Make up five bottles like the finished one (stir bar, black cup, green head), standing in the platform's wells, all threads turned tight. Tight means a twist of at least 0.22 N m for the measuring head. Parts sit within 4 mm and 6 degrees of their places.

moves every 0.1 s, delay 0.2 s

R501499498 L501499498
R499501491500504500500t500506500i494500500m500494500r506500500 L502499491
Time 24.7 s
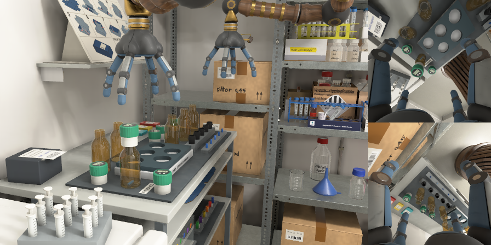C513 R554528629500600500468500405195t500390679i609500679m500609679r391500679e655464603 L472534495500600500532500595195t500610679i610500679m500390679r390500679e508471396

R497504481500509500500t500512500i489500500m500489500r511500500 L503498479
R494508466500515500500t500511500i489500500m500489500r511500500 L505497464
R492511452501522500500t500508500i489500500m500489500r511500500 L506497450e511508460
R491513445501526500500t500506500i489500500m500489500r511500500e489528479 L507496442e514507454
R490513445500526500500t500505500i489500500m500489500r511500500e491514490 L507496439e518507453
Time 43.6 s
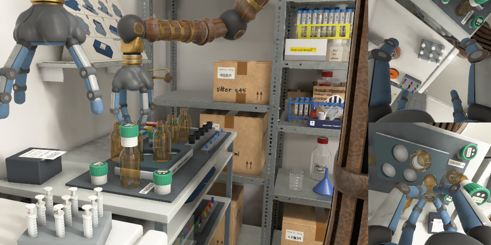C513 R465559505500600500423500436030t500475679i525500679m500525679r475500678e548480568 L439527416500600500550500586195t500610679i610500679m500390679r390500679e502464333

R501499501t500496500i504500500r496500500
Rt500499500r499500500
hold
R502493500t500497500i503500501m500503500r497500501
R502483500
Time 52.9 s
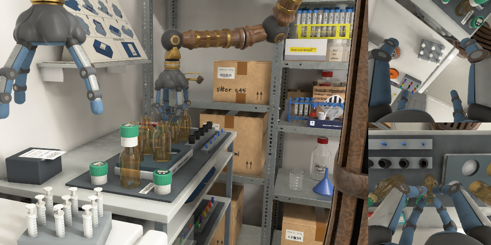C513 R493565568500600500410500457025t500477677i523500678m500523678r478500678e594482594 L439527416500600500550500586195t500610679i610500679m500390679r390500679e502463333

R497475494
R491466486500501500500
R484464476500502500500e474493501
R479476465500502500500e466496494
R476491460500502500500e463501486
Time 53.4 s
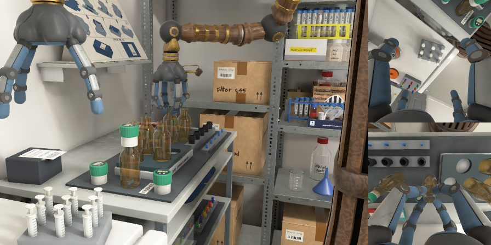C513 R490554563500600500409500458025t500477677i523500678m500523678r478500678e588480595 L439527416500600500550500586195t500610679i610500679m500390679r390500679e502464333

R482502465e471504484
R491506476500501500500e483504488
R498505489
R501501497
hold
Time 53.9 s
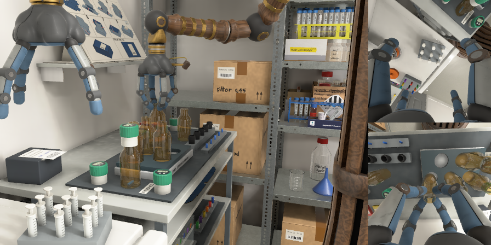C513 R480551547501600501408501460025t500477677i523500678m500523678r478500678e576481589 L439527416500600500550500586195t500610679i610500679m500390679r390500679e502464333

hold
hold
hold
hold
R501506500
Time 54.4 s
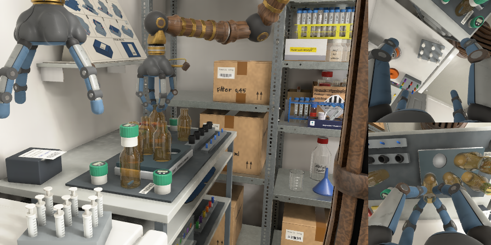C513 R480552546500600500408500461025t500477677i523500678m500523678r478500678e576481589 L439527416500600500550500586195t500610679i610500679m500390679r390500679e502464333

R501512501t500513493i480500489m500480489r520499489
R502513501t500504498i493500497m500493497r507500497
R502511501t500499500i501500500m500501500r499500500
R502508500t500499500i501500500m500501500r499500500
R501504500t500499499i501500499m500501499r498500499
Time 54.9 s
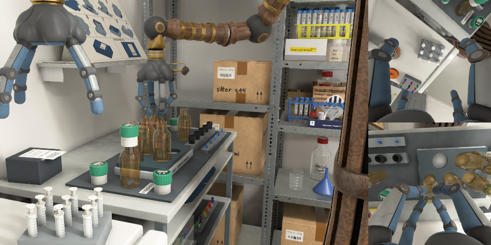C513 R480557546500600500408500461027t500476678i524500678m500523678r477500678e576483587 L439527416500600500550500586195t500610679i610500679m500390679r390500679e502464333

Rt500498499i502500499m500502499r498500499
Rt500497500i503500500m500503500r497500500
hold
Rm500502500r497500500
R502498501t500496501i504500501m500504501r495500501
R502489501t500495501i505500501m500505501r495500501
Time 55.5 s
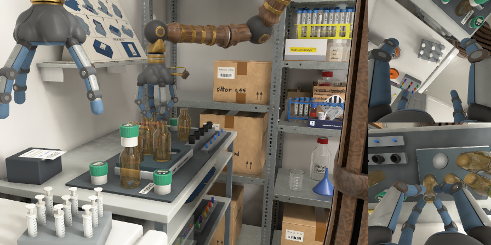C513 R480559546500600500408500461034t500473678i527500678m500527678r473500678e576483587 L439527416500600500550500586195t500610679i610500679m500390679r390500679e502464333

R503479502m500505501r496500501
R507477510
R512482520t500499500e510491514
R517490534i501500500r499500500e520491518
R521497546499499500500e527492518
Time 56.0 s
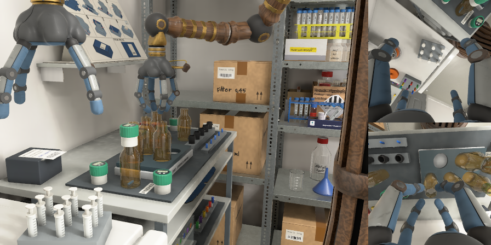C513 R481552548500600501408500461045t500468679i532500679m500533679r468500679e577482589 L439527416500600500550500586195t500610679i610500679m500390679r390500679e502464333

R524502554e531493517
R525505554e530493515
R525506554e529492514
R524506553501499500500
R525507551
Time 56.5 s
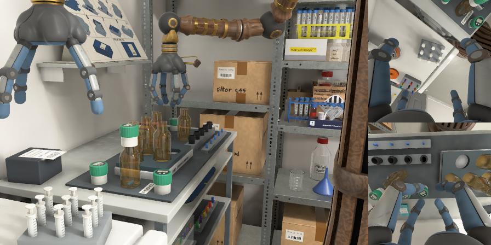C513 R493551575500600499408499460046t500467679i533500679m500533679r467500679e597477600 L439527416500600500550500586195t500610679i610500679m500390679r390500679e502464333

R524507547
R519505536
R512503523
R507501512
R503500504
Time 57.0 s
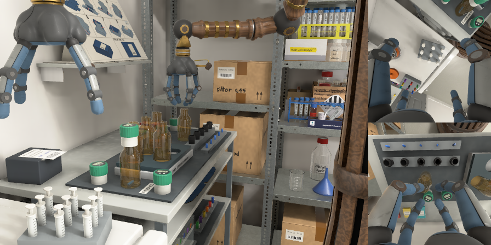C513 R503555598499600500409499459046t500467679i533500679m500533679r467500679e608475603 L439527416500600500550500586195t500610679i610500679m500390679r390500679e502464333

hold
hold
hold
hold
R502510500
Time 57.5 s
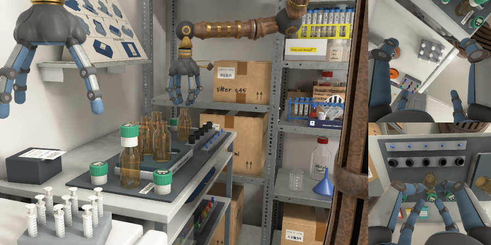C513 R505555601500600500409500459046t500467679i533500679m500533679r467500679e609474604 L439527416500600500550500586195t500610679i610500679m500390679r390500679e502464333

R501520499t500502500i497500500m500497500r503500500e495503497
R501523499t500508500i491500500m500491500r508500500
R501519500t500512500i488500500m500488500r512500500
R501511499t500504500i497500499m500497499r503500499
Rt500505498i490500496m500491496r509500496
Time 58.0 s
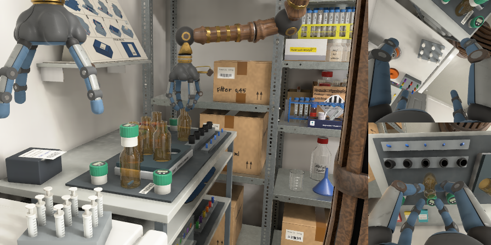C513 R505562601500600500409500459041t500470679i531500679m500530679r470500679e608475602 L439527416500600500550500586195t500610679i610500679m500390679r390500679e502463333

Rt500510494i483500491m500483491r516500491
Rt500517490i474500485m500474485r525500486
hold
hold
R502489497
